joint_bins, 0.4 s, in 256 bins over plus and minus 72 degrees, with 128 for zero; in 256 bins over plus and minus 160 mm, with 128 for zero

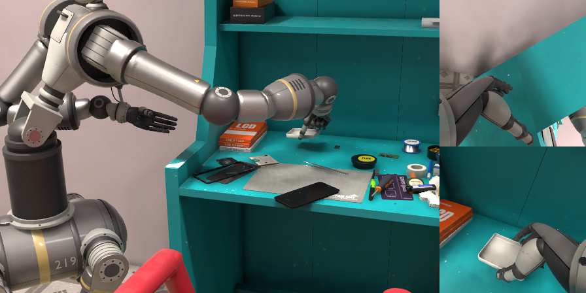R joints 89 49 -49 65 102 -71 -28, 754 -296 796, -26 31 -91, 80 60 -2, 39, tips 13 3 104, 13 71 105, 5 38 52, -9 36 47, -18 35 42. L joints -17 4 -29 144 18 -23 73, 411 -43 828, 37 -93 4, -85 -32 43, 81, tips 13 10 103, 18 -89 104, 3 -89 105, -11 -90 102, -24 -88 86. Torso joints 112. Camera -229 -1834 1407, 39 86 -34, 90 -43 -3

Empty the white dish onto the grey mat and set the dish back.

128 122 125 120 133 130 122 73 128 128 128 128 128 128 128 128 128 128 128 128 128 128 128 128 128 128 128 128 128 128 255 128 128 128 128 128 128 128 128 128 128 128 128 128 128 128 128
